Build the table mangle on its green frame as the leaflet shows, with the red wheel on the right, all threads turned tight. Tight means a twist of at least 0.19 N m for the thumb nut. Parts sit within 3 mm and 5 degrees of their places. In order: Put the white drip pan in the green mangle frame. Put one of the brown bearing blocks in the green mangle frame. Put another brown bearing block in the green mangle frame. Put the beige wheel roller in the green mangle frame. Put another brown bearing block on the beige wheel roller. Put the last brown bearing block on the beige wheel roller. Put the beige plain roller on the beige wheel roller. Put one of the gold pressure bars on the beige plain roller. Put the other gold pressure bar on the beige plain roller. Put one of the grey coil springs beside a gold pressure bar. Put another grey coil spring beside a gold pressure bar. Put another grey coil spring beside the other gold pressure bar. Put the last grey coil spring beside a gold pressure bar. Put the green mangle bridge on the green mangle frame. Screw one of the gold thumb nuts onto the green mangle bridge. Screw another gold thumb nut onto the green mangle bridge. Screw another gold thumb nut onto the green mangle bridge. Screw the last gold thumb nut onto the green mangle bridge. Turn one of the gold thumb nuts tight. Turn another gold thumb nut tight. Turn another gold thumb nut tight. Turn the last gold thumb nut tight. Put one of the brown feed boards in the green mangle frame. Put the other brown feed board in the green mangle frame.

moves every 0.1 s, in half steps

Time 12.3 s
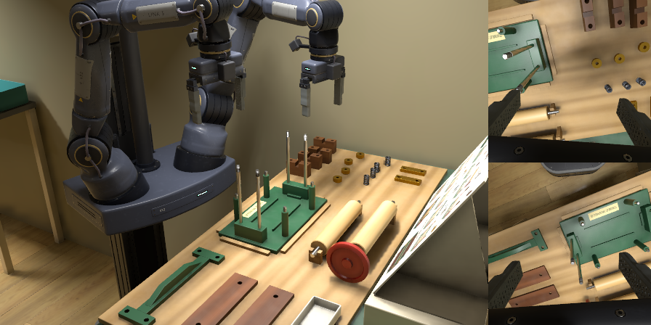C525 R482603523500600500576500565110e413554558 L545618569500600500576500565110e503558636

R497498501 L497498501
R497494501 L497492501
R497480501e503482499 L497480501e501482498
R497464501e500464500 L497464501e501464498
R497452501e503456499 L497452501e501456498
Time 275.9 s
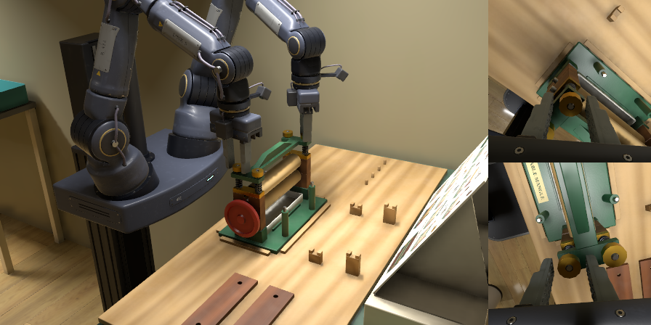C525 R491631513501600500580500440036e434538555 L533631555500600499514499401036e493540615

R497498501498390499500 L498498499500390500500
R497498501498390499500 L497500501502388501500
R497500501499390502500 L497500501502390501500e477498477
R499500502499390502500 L497498501500390500500
R499498502500390500500 L498498499500388500500
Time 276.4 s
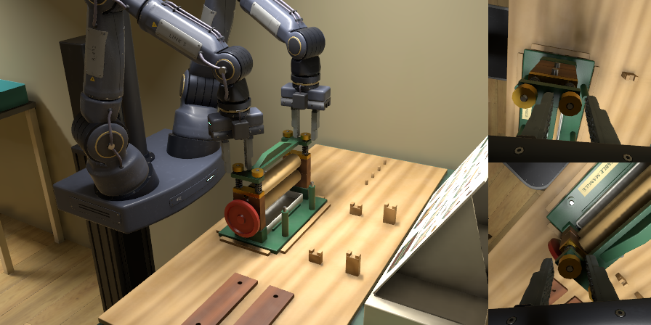C525 R491632514500600500592500540036e427536541 L533631555500600499593500463036e487539610

R497498501500390500500e487500466 L499500502500390500500
R497498501500390500500 L499498502500390500500
R499498502500390500500 L497498501499390502500e473500473
R500498500500390500500 L497498501499390502500
R497500501500390500500 L497500501500390500500
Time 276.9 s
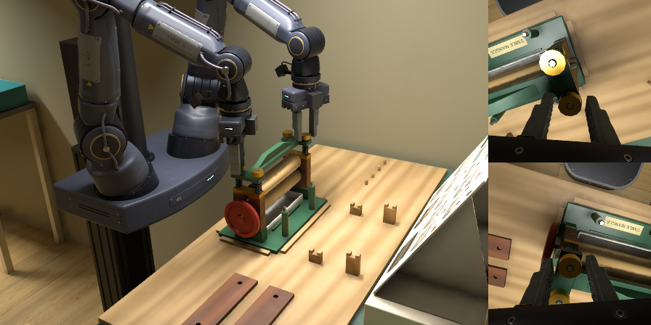C525 R491631513500600500511500599036e424536532 L533631555500600499578501562036e480539604

R497500501498390499500 L499500502502390501500
R497498501498392499500 L499498502502392501500e468508462
R499498502500392500500 L499498502500392500500
R499498502500390500500e499502487 L497500501500390500500
R497500501498390499500 L499500502500390500500
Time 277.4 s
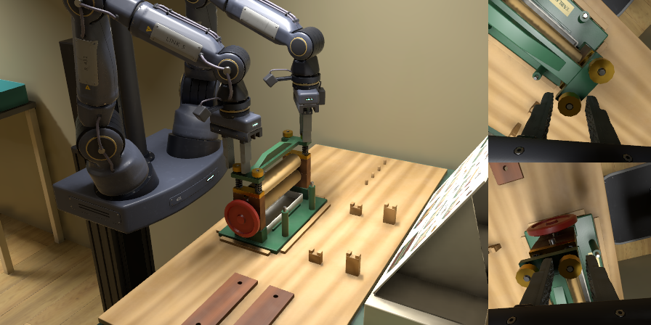C525 R491631513501600500420501559036e422537526 L533631555500600500485500599036e472541594

R497500501498390499500 L499498502500390500500e466520457
R499498502499392502500 L497498501500392500500
R499498502499390502500 L497500501500390500500
R499498502500390500500 L499500502500390500500
R499498502500394500500 L498500504499394502500e474528454
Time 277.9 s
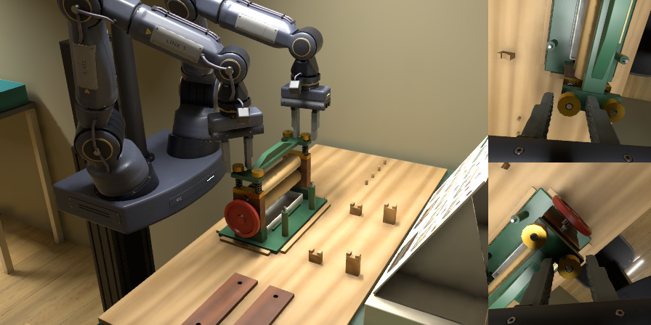C525 R491631513500600500408500461036e421538521 L533631555500600500407500538036e464547583

R499500502498434499500 L499498502500434500500
R499500502498474499500 L499498502500476500500
hold
R498498504500500500476 L498500504500500500476
hold
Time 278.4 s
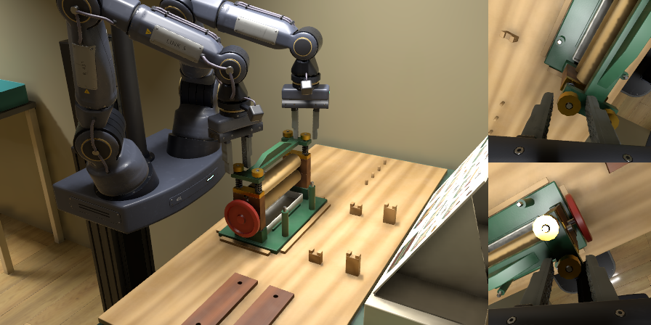C525 R491631513500600499418500443036e421538520 L533631555500600500402500518036e461550579

hold
hold
hold
hold
R497498501500506500500 L497498501500506500500
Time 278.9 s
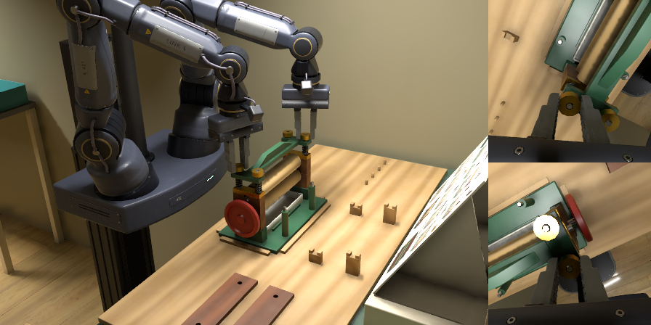C525 R491631513500600500418500443023e421538520 L533631555500600500402500519023e461550579

R497498501500542500500 L497498501500542500500
R497498501500586500500 L497498501500584500500
R497498501501606498500e505496519 L497498501500606500500
R497498501501608498500 L497498501498610499500
R497498501501608498500 L497498501498608499500
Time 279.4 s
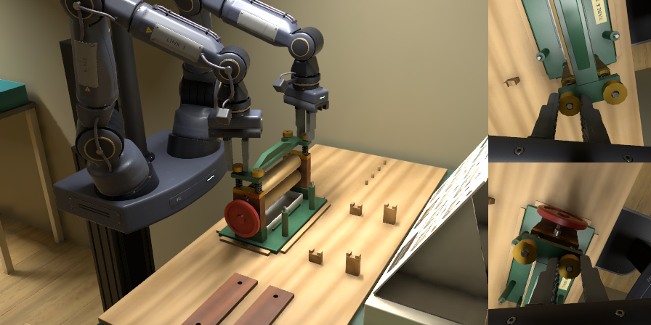C525 R491631513500600499401500514023e421537524 L533631555500600500440500580023e467544588

R497498501501610498500 L497498501500608500500e532484538
R497498501501612498500 L497498501500610500500
R497498501501610498500 L497498501500612500500
R497498501500610500500e509496524 L497498503499612502500e533490534
R497498501500612500500 L497498503500610500500
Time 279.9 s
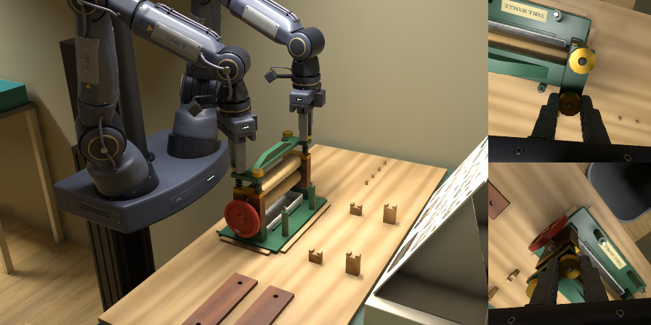C525 R491632514500600500472501596023e422536529 L533631555500600500549500587023e476540599

R497498501501608498500 L497498503500608500500
R497498501501610498500 L497498503500610500500
R497498501500610500500e515498531 L497498503500608500500
R497498501502610501500 L497498503500608500500
R497498501503610499500 L497498503500610500500e524502519
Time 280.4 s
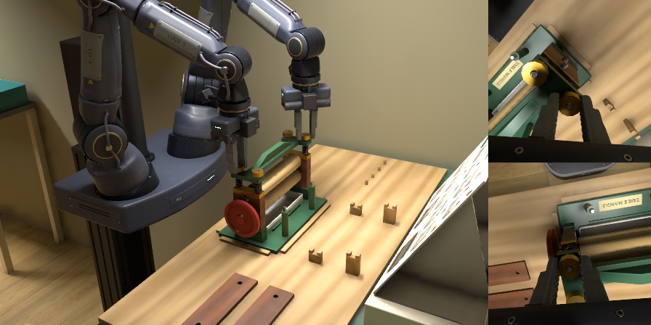C525 R491632514500600500569500572023e425536536 L533632555500600500600500502023e484539607

R498500499501610498500 L497498503500612500500
R498498499500610500500e519502541 L497498503500610500500
R498498499500610500500 L498498504500608500500
R497498501500610500500 L498498504500608500500
R497500501500612500500 L498498504500612500500e520504515
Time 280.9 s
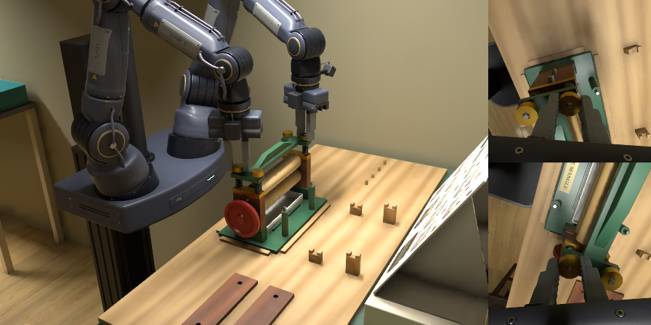C525 R491632514500600500599500486023e429536547 L533632555500600500560500420023e490540613

R497500501500608500500e529512554 L499498502500608500500
R497500501500610500500 L499498502498610499500
R497500501500608500500 L499498502498608499500
R497500501500608500500 L499498502500608500500
R497500501500610500500 L499498502498610499500
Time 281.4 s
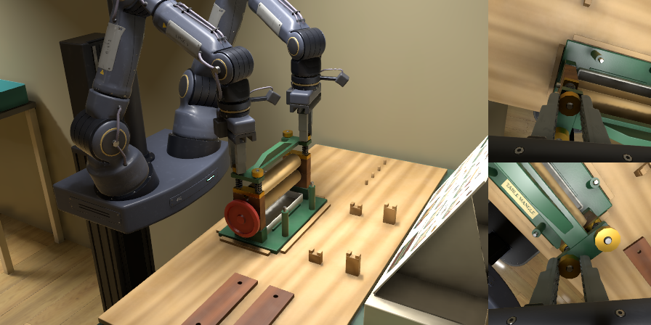C525 R491632514501600500528500404023e437541561 L533632555500600500452500412023e496541617

R497500501500604500500 L499498502498606499500e513504510
R497498501500568500500 L497498501500570500500
R497498501500524500500 L497498501500524500500
hold
hold
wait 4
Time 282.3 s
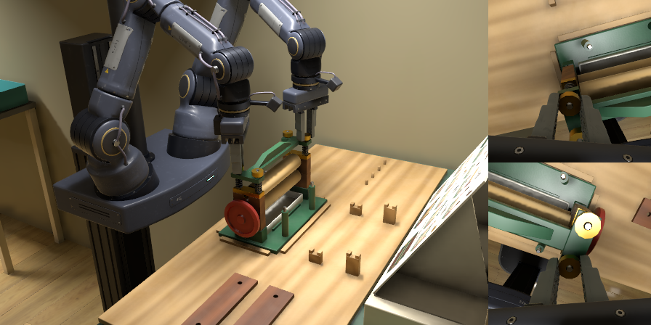C525 R491632514501600500488500401023e442545568 L533632555500600500421500439023e497542618

R497496501500500500513 L499498502500500500513
hold
hold
hold
hold
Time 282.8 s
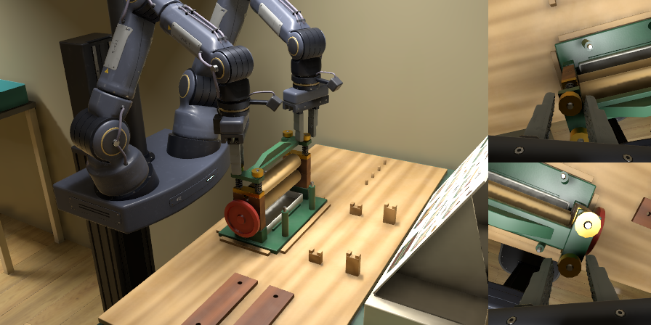C525 R491631514501600500488500401036e442545568 L533632555500600500421500439036e497542618

R498500499 L497498501
R498500499500480500500 L496500500500478500500
R497500501500436500500 L496500500500436500500
R497498501500402500500 L497498501500404500500
R498498499498392499500 L498498499500392500500
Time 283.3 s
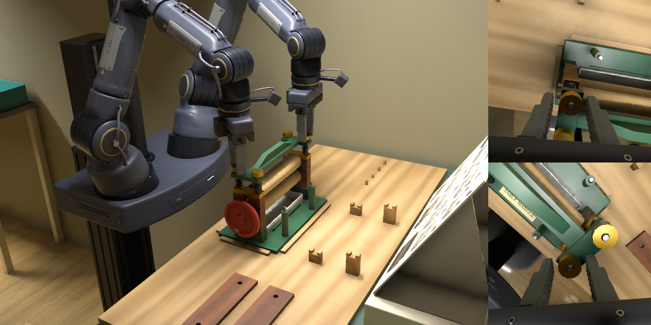C525 R491631514500600500540500408036e438541562 L533632555500600500463499407036e496541617

R498498499498390499500e471480450 L498498499500390500500
R497500501500390500500 L498498499500388500500
R497500501500390500500 L497498501500390500500e476496479
R497498501500392500500 L497500501500392500500
R497498501500390500500 L497500501500390500500
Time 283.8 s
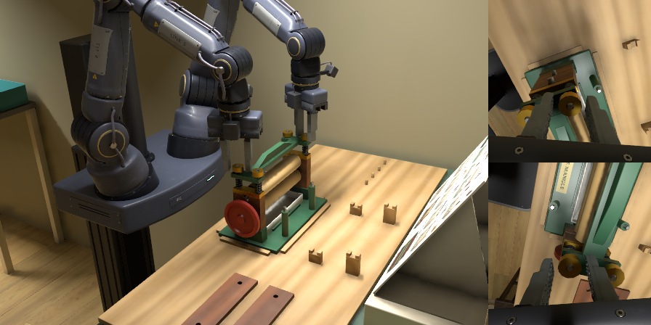C525 R491632513500600500599500489036e430537548 L533632555500600499562499422036e490540613

R499498502498390499500 L497498501502390501500
R499498502498392499500 L497498501502390501500
R497498501499390502500 L499498502500388500500e475498476
R497498501499392502500 L499500502500392500500
R497498501500392500500e492500473 L497498501500392500500
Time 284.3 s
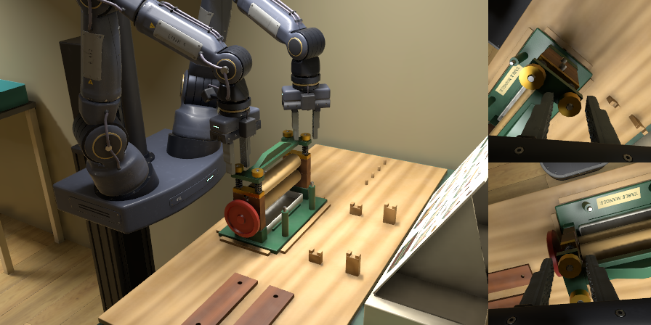C525 R491631513500600500560500580036e425536536 L533632555500600500599500515036e484539607

R497498501500390500500 L497498501500392500500
R499500502500390500500 L497500501500392500500e472504468
R499500502500390500500 L499500502499390502500
R497498501498392499500 L499498502499390502500
R497498501498392499500 L499498502500392500500e468508462
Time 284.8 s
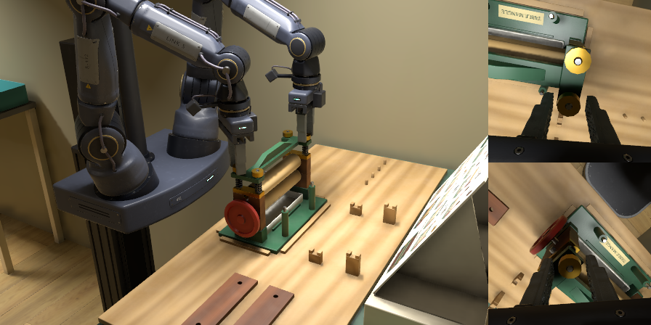C525 R491631513501600499461501592036e422536528 L533632555500600499537501593036e477540600

R499498502500390500500 L497498501500392500500
R499500502499390502500 L497500501500390500500
R499500502500390500500 L499500502500390500500
R497498501500390500500e497504488 L499498502500390500500e467522455
R497498501498392499500 L497498501499392502500
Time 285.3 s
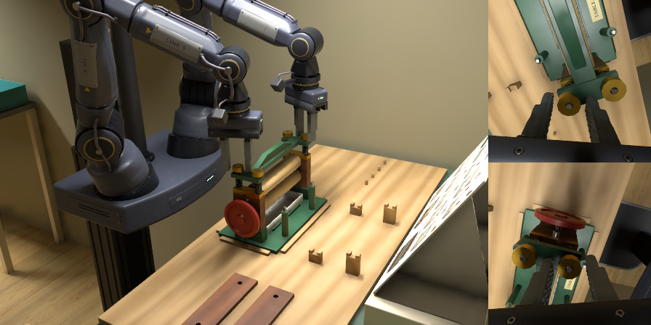C525 R491631513500600500401500512036e421537523 L533632555500600499438501579036e468544589

R499498502498388499500 L497498501500388500500
R499498502500390500500 L499500502500390500500
R499500502500410500500 L499500502500412500500
R499500502500456500500 L499500502500456500500
R498498504500488500500 L499498502
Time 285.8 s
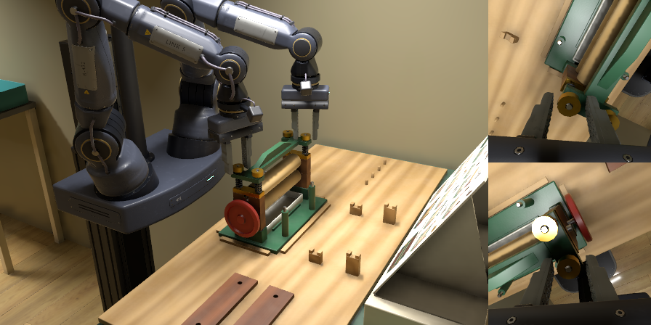C525 R491632513500600500417500444036e421538520 L533632555500600499402500519036e462549580

hold
R499498502498500499476 L499498502500500500476
hold
hold
L498500504
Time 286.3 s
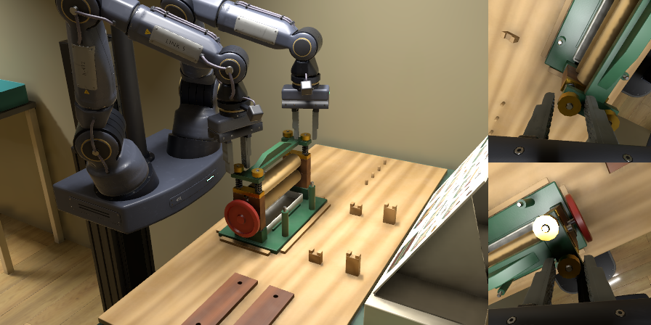C525 R491631513501600499418500443025e420538520 L533632555500600500402500518026e462549580

hold
hold
R497500501500520500500 L498500504500520500500e504498502
R497500501502560501500 L498500504500560500500
R497500501502592501500 L498500504500590500500
